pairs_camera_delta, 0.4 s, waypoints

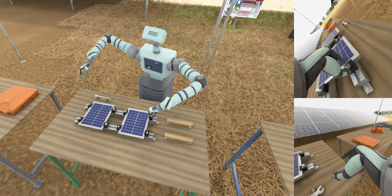R -547 -194 1291, 20 98 3, -95 20 -24, 35, tips 13 7 105, 13 71 105, 5 36 62. L 37 134 1133, -8 70 71, 98 17 -6, 12, tips 13 -22 105, 13 -57 105, 5 -37 62. Base. Camera 966, 3 -72 -70

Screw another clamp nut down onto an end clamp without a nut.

R: position x=+0 y=+0 z=+0 grip=+1 index index_x=+0 index_y=+0 index_z=+0 middle middle_x=+0 middle_y=+0 middle_z=+0 | L: position x=-2 y=+0 z=+1 rotation rx=-0.8 ry=-3.1 rz=-3.1 grip=-9 thumb thumb_x=+0 thumb_y=-7 thumb_z=+0 index index_x=+1 index_y=+7 index_z=+0 middle middle_x=+0 middle_y=+0 middle_z=-1 | base forward=+0 left=+0 turn_left=+0.0
